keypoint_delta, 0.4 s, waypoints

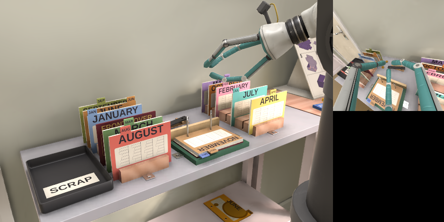R 114 164 752, -80 45 39, 60 61 52, 21, tips 0 -17 199, 15 8 199, -14 9 199. Base. Camera 1144, -1 35 94, 100 2 0

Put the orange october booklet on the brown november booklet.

R495469573521561441520541470t500500500i500500500m500500500
